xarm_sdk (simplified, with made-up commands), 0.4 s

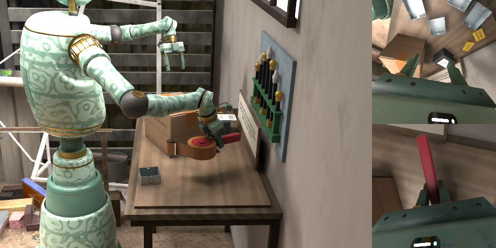R 496 -443 937, 39 4 -92, 9 -100 -1, 22. L 547 147 1080, 5 -40 -92, 99 11 0, 70. Base. Camera -274 -1901 1693, 37 85 -38, 92 -39 2
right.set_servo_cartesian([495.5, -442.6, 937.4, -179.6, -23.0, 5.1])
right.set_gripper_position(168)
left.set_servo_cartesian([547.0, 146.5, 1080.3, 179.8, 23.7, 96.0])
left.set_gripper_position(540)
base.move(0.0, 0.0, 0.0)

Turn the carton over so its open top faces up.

right.set_servo_cartesian([513.2, -449.3, 922.1, -179.7, -22.7, 4.9])
right.set_gripper_position(0)
left.set_servo_cartesian([546.5, 146.8, 1080.3, 179.8, 23.7, 96.0])
base.move(-0.1, -0.1, 0.0)
